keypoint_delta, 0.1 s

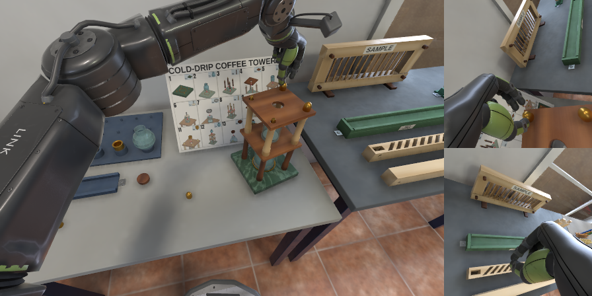R 489 210 410, 0 100 -1, 37 1 93, 0, tips 15 41 123, 18 52 125, 7 44 68, -10 41 61, -22 40 55. L 165 276 487, 4 100 6, -63 7 -78, 21, tips 15 -29 125, 24 -66 126, 7 -64 126, -10 -40 66, -22 -40 59. Base. Camera 1304, 0 75 66, 100 0 0

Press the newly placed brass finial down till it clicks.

R500500500501500500501500500t501503499i500498499m500500500r500500500l500500500 L501500500506500508494501493t500495500i500506500m500506500r500500500l500500500 B500500500
